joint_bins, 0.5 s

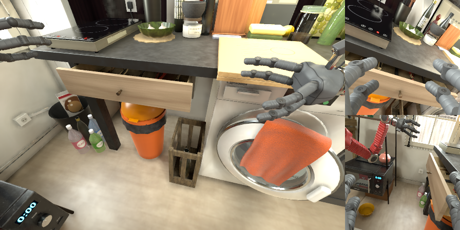R joints 66 36 -21 102 125 -78 34, 537 -94 918, -15 98 -13, 97 17 18, 126, tips 18 -74 147, 18 74 147, -18 74 147, -18 -74 147. L joints 33 49 45 127 72 -82 118, 529 476 978, 96 -19 -21, -8 -90 44, 77, tips 18 50 147, 18 -43 147, -18 -43 147, -18 43 147. Torso joints 166. Camera 208 20 1090, 73 18 -66, 24 -97 0

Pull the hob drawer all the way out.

128 128 128 128 128 128 128 255 128 128 128 128 128 128 128 128 128 128 128 128 125 104 120 107 151 131 144 91 128 117 128 128 137 128 128 137 128 128 119 128 128
